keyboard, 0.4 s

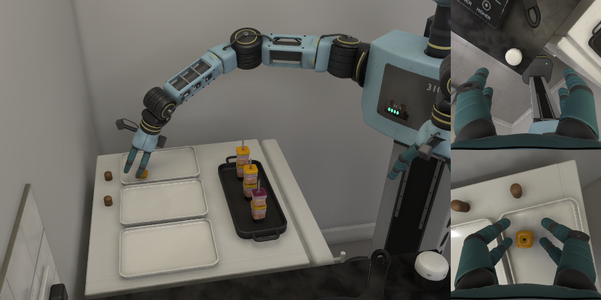R -269 795 1110, -40 91 2, 5 0 100, 47, tips 19 -32 131, 19 32 131, -19 32 131, -19 -32 131. L 379 553 700, 0 100 0, -71 0 70, 112, tips 19 66 131, 19 -66 131, -19 -66 131, -19 66 131. Base. Camera 837, -1 56 83, 100 1 0

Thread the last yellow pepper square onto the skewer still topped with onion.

R> f9 s2
